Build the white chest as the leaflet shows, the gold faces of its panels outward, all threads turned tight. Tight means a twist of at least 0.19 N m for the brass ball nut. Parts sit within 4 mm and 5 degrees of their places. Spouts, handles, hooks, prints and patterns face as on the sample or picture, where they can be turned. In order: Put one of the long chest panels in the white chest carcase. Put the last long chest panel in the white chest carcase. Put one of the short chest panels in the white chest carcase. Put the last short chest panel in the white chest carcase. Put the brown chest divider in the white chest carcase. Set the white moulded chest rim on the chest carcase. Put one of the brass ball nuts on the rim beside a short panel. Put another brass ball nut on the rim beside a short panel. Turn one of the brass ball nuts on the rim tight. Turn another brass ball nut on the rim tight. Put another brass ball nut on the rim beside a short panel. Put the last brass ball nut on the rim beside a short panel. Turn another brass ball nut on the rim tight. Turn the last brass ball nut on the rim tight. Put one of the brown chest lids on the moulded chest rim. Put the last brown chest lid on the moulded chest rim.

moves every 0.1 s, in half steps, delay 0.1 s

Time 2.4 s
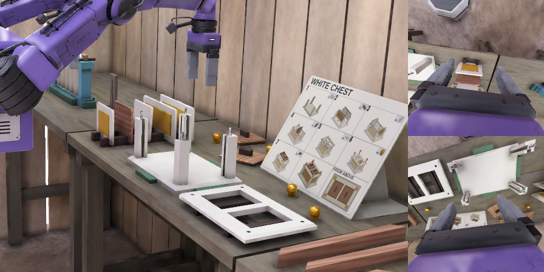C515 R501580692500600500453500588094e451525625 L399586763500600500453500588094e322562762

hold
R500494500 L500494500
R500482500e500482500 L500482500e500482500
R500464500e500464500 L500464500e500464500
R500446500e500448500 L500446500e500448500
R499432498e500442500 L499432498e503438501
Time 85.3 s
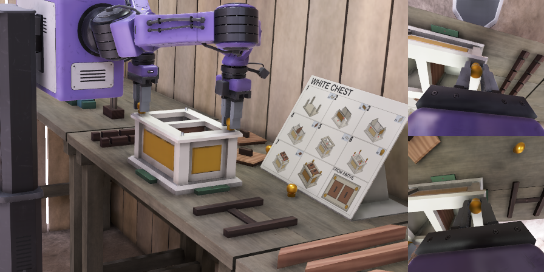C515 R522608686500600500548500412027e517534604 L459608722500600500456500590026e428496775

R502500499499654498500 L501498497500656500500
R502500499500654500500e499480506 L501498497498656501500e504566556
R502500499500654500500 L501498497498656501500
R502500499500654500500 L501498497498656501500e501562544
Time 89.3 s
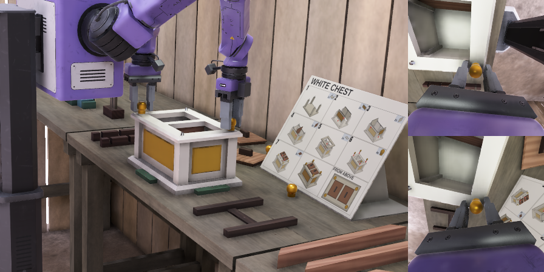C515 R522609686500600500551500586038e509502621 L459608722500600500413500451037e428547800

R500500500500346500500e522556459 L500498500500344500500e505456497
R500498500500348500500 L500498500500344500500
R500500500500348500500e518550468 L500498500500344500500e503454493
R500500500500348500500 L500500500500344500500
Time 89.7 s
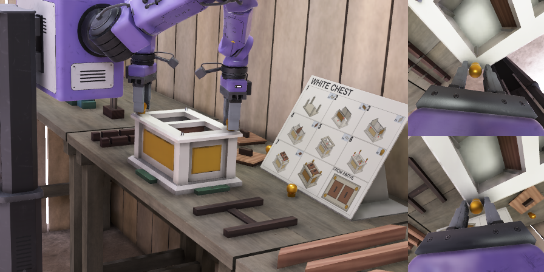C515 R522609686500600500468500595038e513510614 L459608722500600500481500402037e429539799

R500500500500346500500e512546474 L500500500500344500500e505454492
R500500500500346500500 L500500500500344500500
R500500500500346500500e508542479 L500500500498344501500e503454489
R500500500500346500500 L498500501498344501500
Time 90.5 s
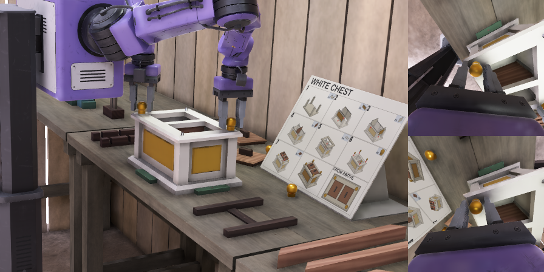C515 R522609686500600500411500455038e516523608 L459608722500600500600500497037e430523795

R500500500500346500500 L500498500500344500500e499450475
R500500500500346500500 L500498500500344500500
R499500498500348500500 L498500501498344501500e498446466
R500498500500348500500e503528489 L498500501500344500500e497444464
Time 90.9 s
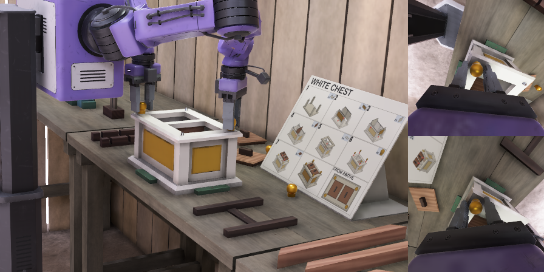C515 R522609686500600500475500403038e517528606 L459608722500600500567500575037e430514790

R500500500500346500500 L500500500500344500500
R500500500500346500500 L500500500500344500500e495442454
R500500500501346502500 L500500500500344500500
R500500500500346500500 L500500500500344500500e493442446
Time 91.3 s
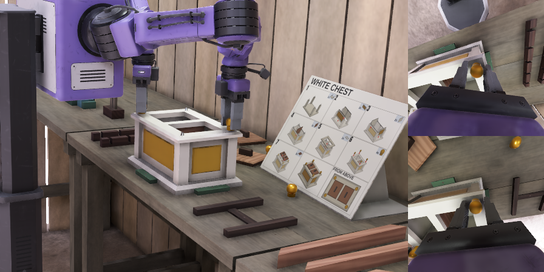C515 R522609686500600500557500418038e517532605 L459608722500600500486500599037e429505783

R500500500500350500500e501528494 L500498500500346500500
R500500500500370500500 L500498500500346500500
R500500500500398500500 L498500501498348501500e485430406
R500500500500436500500 L500500500500368500500e481430389
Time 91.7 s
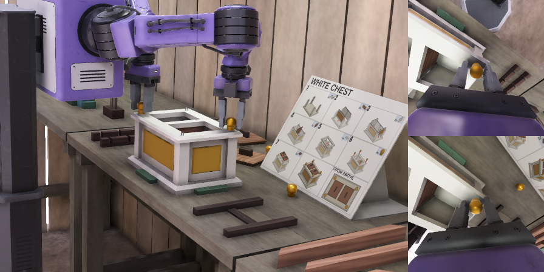C515 R522609686500600500599500486038e517536604 L459608722500600500416500554037e428495774

R499498498500466500480 L500500500500396500480e480442395
L503500501500434500500
L501500502
R500500500
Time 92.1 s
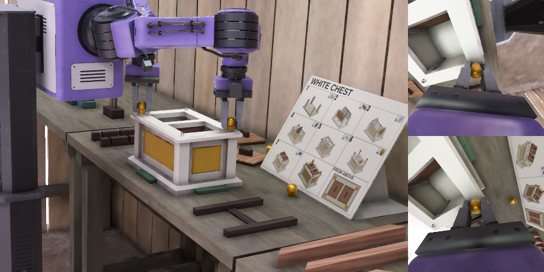C515 R522609685500600500599500515026e517537604 L459608722500600500400500492027e426485758

R500500500500506500500 L501500502500504500500
R500500500500534500500 L499500503500534500500
R500500500500566500500 L499500503500568500500
R500500500500602500500e500492500 L499500503500606500500e511528559
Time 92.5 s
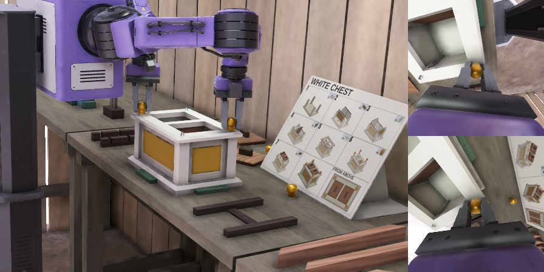C515 R522609685500600500599500511026e517537604 L459608722500600500400500490027e425485757

R500500500500628500500 L501500502499630498500e514540576
R500500500500642500500 L500500500499646498500e515550585
R500500500500646500500 L500500500499650498500
R500500500500648500500 L502500499499652498500e510560581
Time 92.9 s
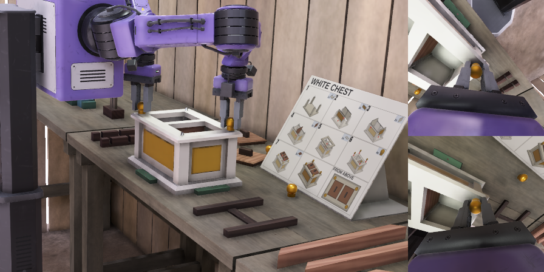C515 R522609685500600500587500450026e517535604 L459608722500600500415500552027e427490767

R500500500500648500500 L502500499499650498500
R502500499500648500500 L502500499500650500500e508566570
R502500499500648500500 L503500498498650501500
R502500499500650500500e499480506 L502500496498652501500e506566560
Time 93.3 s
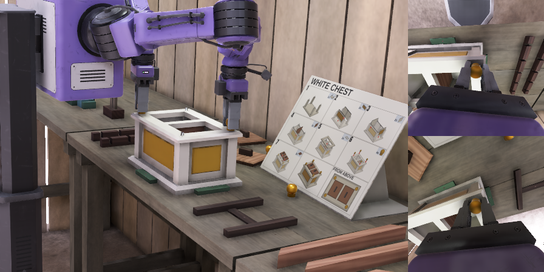C515 R522609686500600500523500403026e517531605 L459608723500600501482500598027e429499778

R502500499500650500500 L502500496498652501500
R500500500500650500500 L502500496498652501500e503562547
R502500499500648500500 L502498496498650501500
R502500499499648498500e496476509 L502498496498650501500e502562538
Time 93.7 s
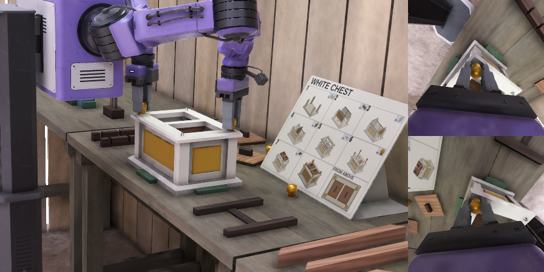C515 R522609686500600500443500418026e517528606 L459608723500600500561499579027e430509787

R502500499499648498500 L501498494498650501500
R501500497499650498500 L501498494498652501500e501560532
R499500498500650500500 L501498494498652501500
R499500498500648500500e495468515 L500498496498652501500e499558524
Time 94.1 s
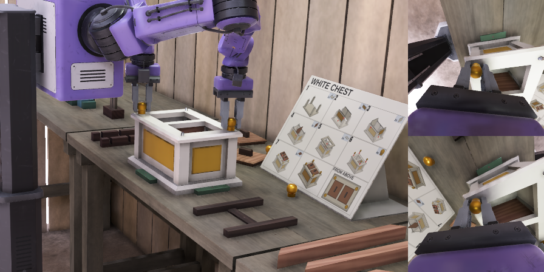C515 R522609686500600500401500486026e516523607 L459608723500600500600500507027e430518792

R499500498500648500500 L500498496500652500500
R499500498500648500500e493466519 L500498496500652500500e498554520
R499500498500650500500e491464520 L498498497500652500500
R499500498500650500500 L498498497500650500500
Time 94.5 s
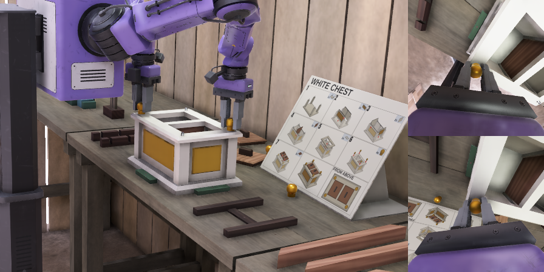C515 R522609686500600500423500563026e515518610 L460609723501600500572500430027e430526796

R499500498500650500500e488460526 L498498497500650500500e497550514
R499500498500648500500 L499498498500652500500
R499500498500648500500e484456531 L497498499500652500500e496550509
R499500498500648500500e481454535 L497498499500652500500
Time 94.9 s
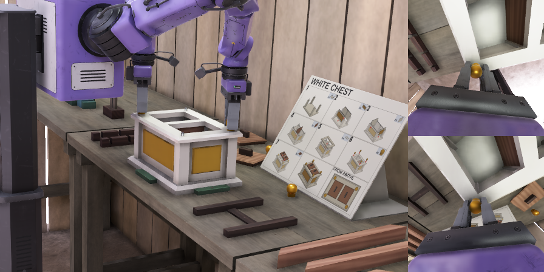C515 R522609686500600500495500600026e513511614 L460609722500600500496500400027e429534798

R499500498500646500500 L498498501500650500500
R499500498500630500500e480456536 L498498501500652500500e494546506
R499500498500610500500e477454542 L498498501500648500500
R500500500498582501500e475456543 L498498501500634500500
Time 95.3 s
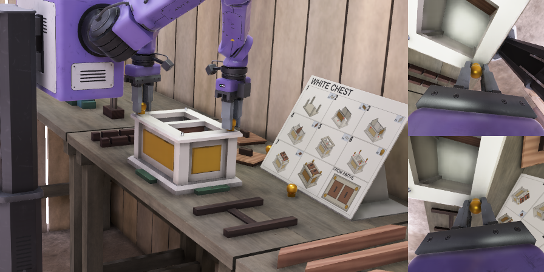C515 R522609686500600500568500573026e510503619 L459609722500600500423500436027e429542799

R500500500498560501500e473456547 L500498500500612500500
R500500500498540501500 L500498500500584500500
R500500500498526501500e480474533 L500498500500560500500
R500500500498516501500 L500498500500540500500e497524499
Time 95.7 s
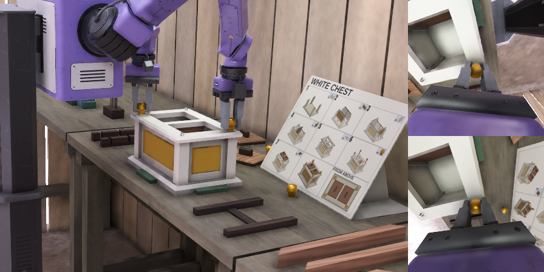C515 R522609686500600500591500541026e506497626 L459609722500600500400500498027e428548800

L501498502500526500500e494536499
L501498502499516498500
hold
hold
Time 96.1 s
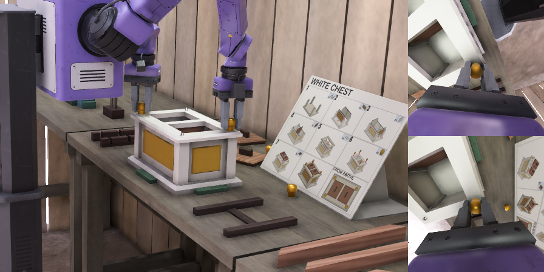C515 R522609686500600500594500534026e504494629 L459609722500600500401500517027e427553800

L502498499
hold
hold
R500500500500500500511 L502498499500500500510
hold
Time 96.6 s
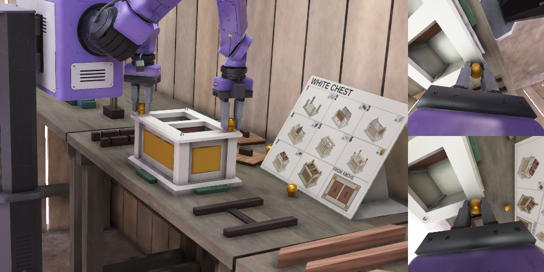C515 R522609686500600500594500534027e504494629 L459609722500600500402500519027e427553800

hold
hold
hold
hold
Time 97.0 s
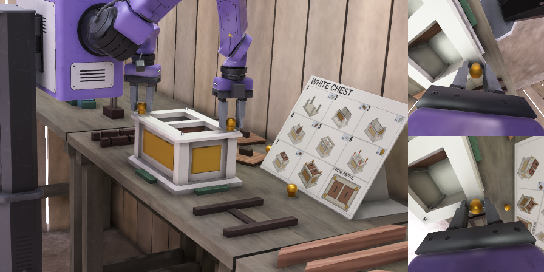C515 R522609686500600500594500534037e504494629 L459608722500600500402500519037e427553800

R500500500500482500500e498500501 L500500500500482500500
R500498500500454500500 L498500501500450500500
R500498500500418500500 L498500501500410500500e503474501
R500500500500390500500 L498500501500378500500
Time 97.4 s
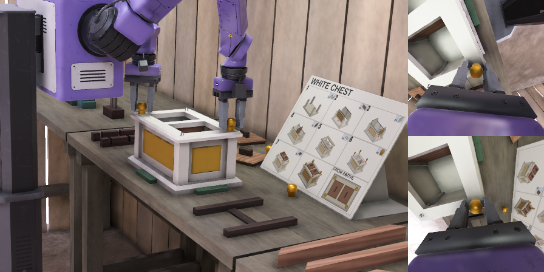C515 R522609686500600500588500547037e504494629 L459608722500600500400500504037e427552800

R501500497500370500500 L499500498500358500500e504460500
R502500499500362500500 L499500498500350500500
R500500500500358500500e527548455 L500500500500346500500e505458497
R500500500500358500500 L500500500500344500500
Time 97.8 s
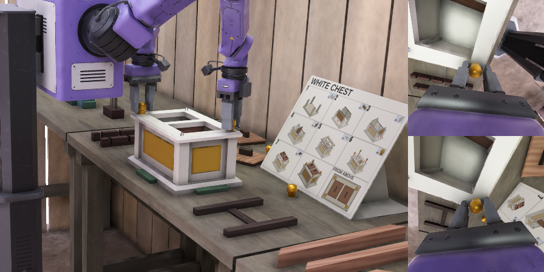C515 R522609685500600500537500593037e508500622 L459609722500600500425500434037e428546800

R500500500500358500500e523550460 L500500500500344500500e506456494
R500500500500358500500 L500500500500344500500
R500500500500358500500e519550465 L500498500500344500500e505456492
R500500500500358500500 L500498500500344500500
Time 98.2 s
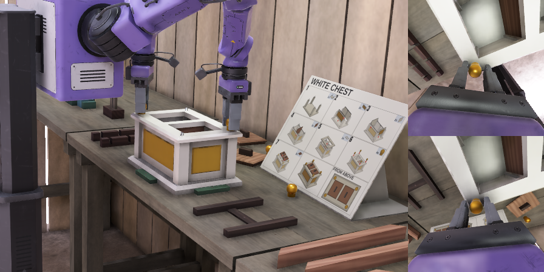C515 R522609686500600500460500592037e512508616 L459609722500600500502500400037e429539799

R500500500500358500500e515546472 L500500500498358501500e501460490
R500500500500358500500 L500500500498380501500
R500500500500358500500e511542477 L500500500500416500500
R500500500500358500500 L500500500501452502500
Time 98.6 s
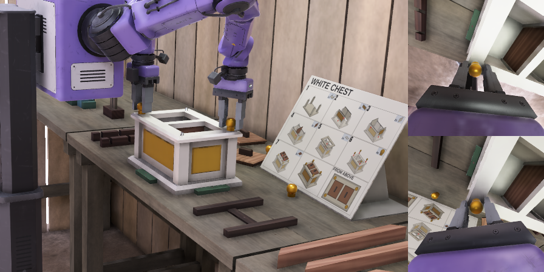C515 R522609686500600500407500535037e514515611 L459609722500600500571499429037e429531797

R500500500500358500500
R500500500500358500500e507534484
R500500500500358500500
R500500500500358500500
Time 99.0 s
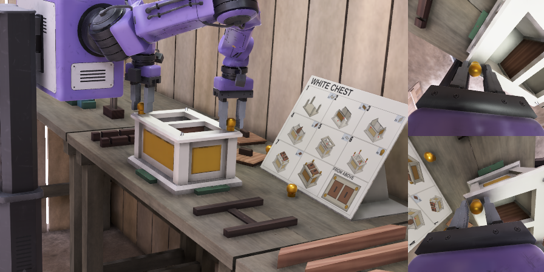C515 R522609686500600500409500458037e516521609 L460609722500600500580500440037e430529796

R500500500502370499500
R500498500502390499500e503524489
R499500498500422500481 L500500500500500500481
R500498500500456500500
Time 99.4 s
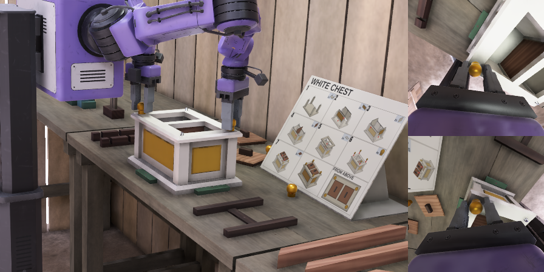C515 R522609686500600500457500410037e516525607 L460608722500600500580500440037e430529796

R500500500
R498500501500494500500 L502500499499500498500
R498500501500514500500 L502500499499518498500
R498500501500544500500 L502500499499550498500e496522509
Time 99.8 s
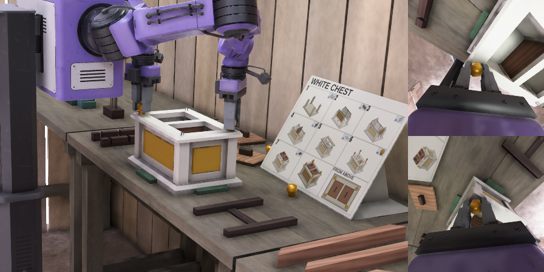C515 R522609685500600500470500405027e517526606 L459609722499600500580501440027e430529796

R498500501500580500500 L502500499499588498500
R498500501500610500500e498480508 L502500499499622498500e496546512
R498500501500630500500 L502500499499642498500
R498500501500638500500 L502500499499652498500e495552510
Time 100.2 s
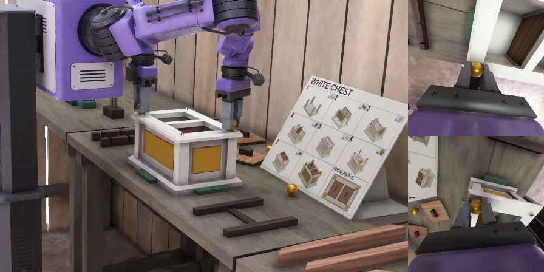C515 R522609685500600500433500426027e516524607 L459609722500600501544501410027e429533798

R498500501500642500500 L503500498497656499500
R498500501500642500500e494468513 L502498496497656499500e494554509
R498500501500642500500 L502498496497646499500
R501500502500642500500e494466518 L502498496497628499500e496546505
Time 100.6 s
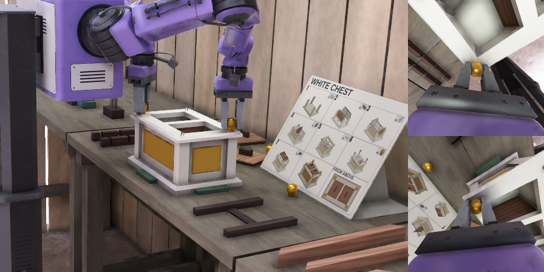C515 R522609685500600500400500494027e515520609 L459609723500600501461501408027e429540799

R501500502500642500500 L502498496497602499500
R501500502500642500500 L502498496497576499500
R500500500500644500500e487456524 L502498496498554501500
R500500500500642500500 L502498496498536501500
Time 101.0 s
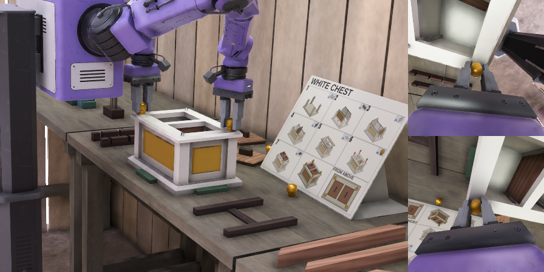C515 R522609685500600500425500566027e514514612 L459609723500600501418501442027e428546800

R500500500500642500500e485456528 L502498496498524501500
R500500500500642500500
R502500499500632500500e481456535
R502500499500614500500
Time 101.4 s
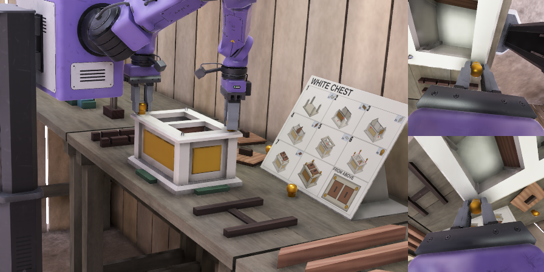C515 R522609686500600500494500600027e512507617 L459609723500600501412501453027e428547800

R502500499500590500500e483470527
R502500499500566500500
R502500499500546500500
R502500499500532500500
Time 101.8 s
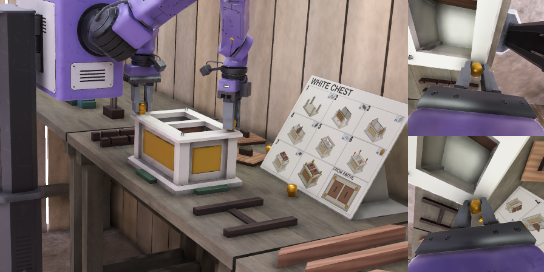C515 R522609686500600500542500591027e509501621 L459609723500600501411501454027e428547800

R502500499500520500500
hold
hold
hold
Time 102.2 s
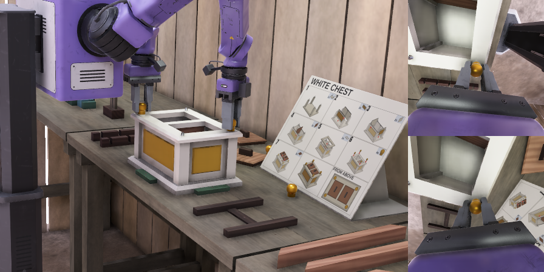C515 R522609686500600500552500585027e508499623 L459609723500600501411501454027e428547800

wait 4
R502500496
Re502504496
hold
hold
hold
R502500496499500498510 L502498496498500501510
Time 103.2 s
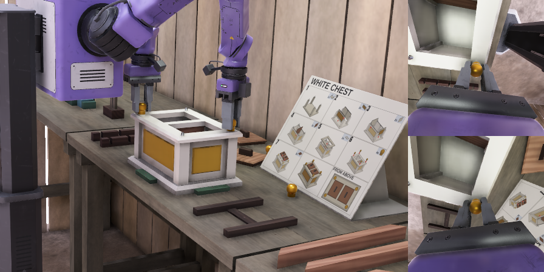C515 R522609686500600500552500585027e508500623 L459609723500600501411501454027e428547800

hold
hold
R500500500500500500500
R499498503500496500500 L498500501500496500500
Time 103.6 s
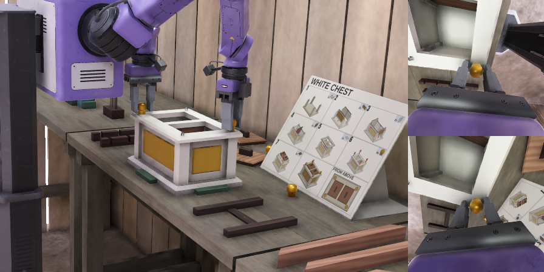C515 R522609685500600500553500585037e508499623 L460608722500600500411500454037e428547800

R499498503500470500500 L498500501500470500500
R500500500500438500500e513526476 L498500501500438500500e500486500
R499500498500404500500 L500500500500404500500
R499500498501382502500e523548460 L500500500500382500500e502470499
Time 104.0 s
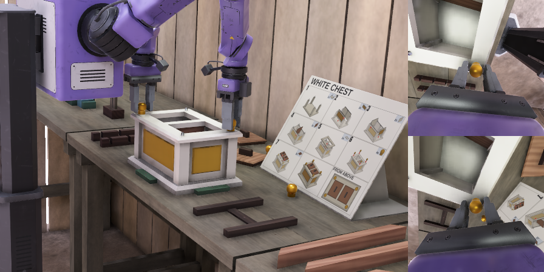C515 R522609685500600500541500591037e508501622 L459608722500600500418500443037e428546800

R500500500500368500500 L500500500500368500500
R500500500500362500500e522550463 L498500501500362500500e502460496
R500500500500360500500 L498500501500360500500
R500500500500360500500e516548469 L498500501500360500500e503460493
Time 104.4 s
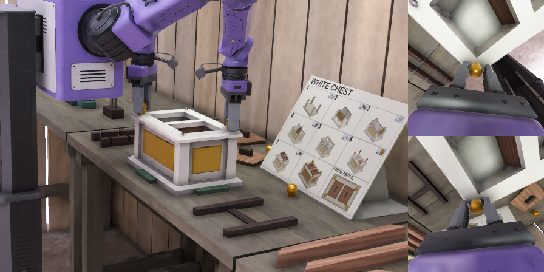C515 R522609685500600500474500596037e512508616 L459609722500600500473500404037e428540799

R502500499500362500500 L500498500500360500500
R502500499500364500500e511542477 L500500500500364500500e502462492
R500500500500382500500 L501498502500382500500
R500500500500406500481 L498500501500408500481
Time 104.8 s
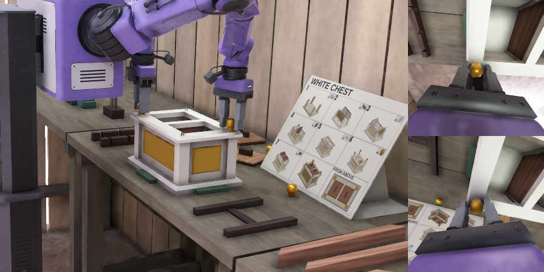C515 R522609685500600500414500550037e514515611 L459608722500600500548500412037e429533798

R500500500500442500500 L498500501500442500500
R500500500
R502500499499490498500
R502500499499502498500 L498500501500502500500
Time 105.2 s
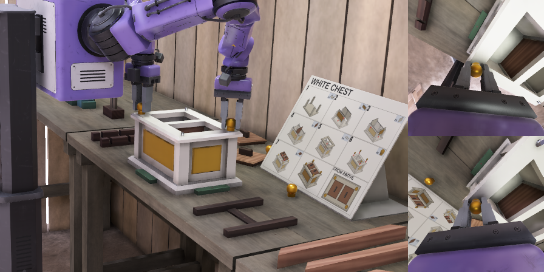C515 R522609685499600500401499511026e515518610 L459608722501600500580500439026e429529797

R502500499499534498500e499496503 L498500501500534500500e499516506
R502500499499570498500 L498500501500570500500
R502500499499608498500 L498500501500608500500e496542512
R502500499499634498500 L498500501500634500500
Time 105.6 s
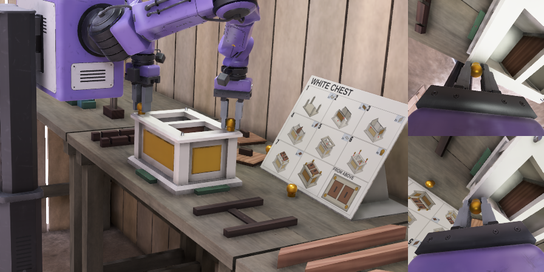C515 R522609685499600500403499523026e515517610 L459608722501600500571500430026e429531797

R502500499499650498500e488458526 L498500501500650500500e496550509
R502500499499658498500 L498500501500656500500
R503500501500662500500e482452532 L498500501500660500500e495552508
R504500500500662500500 L499500498500658500500
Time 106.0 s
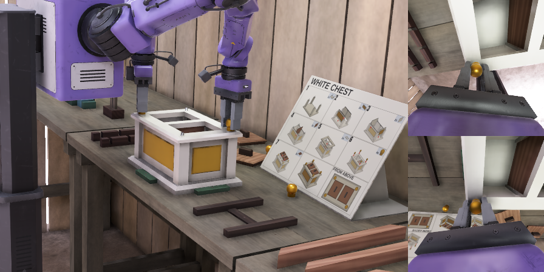C515 R521609685500600500444500583027e513511614 L459608723500600500505500400027e428537799

R502500499500644500500e480452536 L501500497500644500500e496548505
R497500499500622500500 L502500496499622498500
R497498499500594500500 L500500496500592500500
R497498502500570500500e488476522 L498500497500570500500
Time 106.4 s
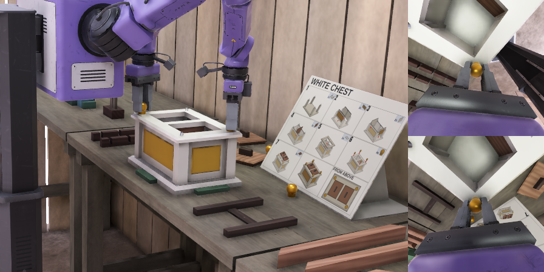C515 R522609685500600500519500598028e510504619 L460608723500600500434500425028e428544800

R499498503500548500500 L496500498500550500500
R499498503502534499500 L498500497498534501500
L498500497498522501500
hold
